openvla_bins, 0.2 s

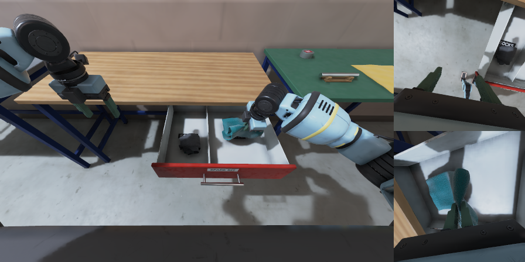R 222 -18 591, -1 39 92, 1 92 -39, 9. L -309 -58 428, 0 61 79, 100 0 0, 80. Base. Head 0 52. Camera 1254, 0 -62 -78

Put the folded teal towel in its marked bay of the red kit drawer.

128 156 132 113 128 128 1 128 128 128 128 128 128 186 128 128 128 128 128
